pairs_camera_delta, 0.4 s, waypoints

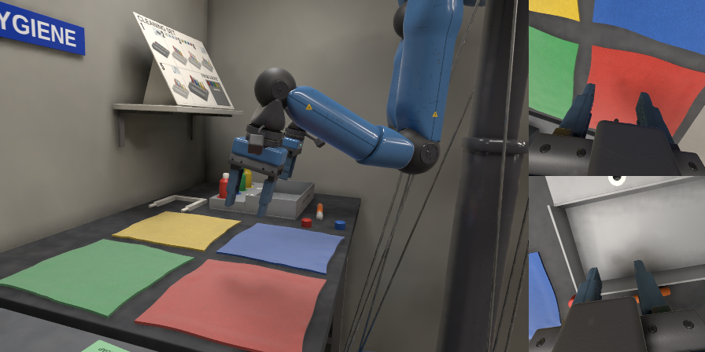R 70 -4 1166, -21 95 22, 30 -15 94, 45. L -35 55 683, -24 94 22, 92 30 -25, 56. Base. Camera 312, 4 -99 -17

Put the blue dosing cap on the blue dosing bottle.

R: position x=+110 y=+46 z=-109 rotation rx=-0.3 ry=+0.0 rz=-0.2 | L: position x=+0 y=+0 z=+0 | base forward=+0 left=+0 turn_left=+0.0
